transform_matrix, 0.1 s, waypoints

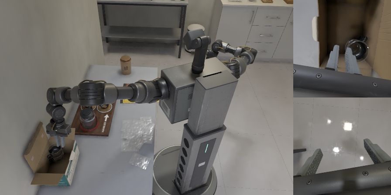R 551 -475 3, 41 -18 -89, -17 -98 12, 96. L 59 772 154, -21 14 -97, 55 83 0, 16. Base. Camera -802 650 1175, 68 -29 -67, -38 -92 1
right matrix: 0.894 -0.169 0.414 0.551 -0.099 -0.978 -0.185 -0.475 0.436 0.124 -0.891 0.003; gripper: 0.096
left matrix: -0.806 0.551 -0.215 0.059 0.533 0.834 0.141 0.772 0.257 -0.001 -0.966 0.154; gripper: 0.016
base: 0.000 0.000 0.000

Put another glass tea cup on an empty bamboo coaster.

right matrix: 0.894 -0.169 0.414 0.550 -0.099 -0.978 -0.186 -0.474 0.436 0.125 -0.891 0.003
left matrix: -0.802 0.558 -0.213 0.076 0.539 0.830 0.143 0.787 0.257 0.000 -0.967 0.099
base: 0.000 0.000 -0.001
